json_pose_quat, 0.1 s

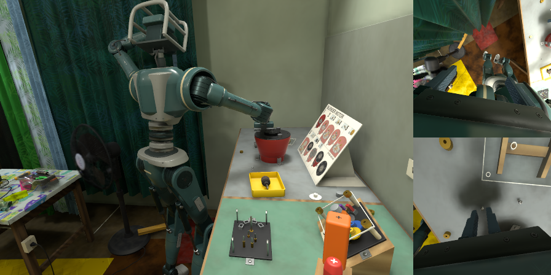R 553 -195 46, 0 1 -100, 56 -83 -1, 20. L 247 252 523, 0 0 -100, 0 -100 0, 110. Base. Camera -627 -983 541, 64 70 -30, 72 -69 -8
{"right": {"position": [0.553, -0.195, 0.046], "rotation": [0.003, -0.956, -0.294, -0.001], "gripper": 0.020}, "left": {"position": [0.247, 0.252, 0.523], "rotation": [0.000, -1.000, 0.000, 0.000], "gripper": 0.110}, "base": [0.000, 0.000, 0.000]}

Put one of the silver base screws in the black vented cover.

{"right": {"position": [0.553, -0.195, 0.043]}}
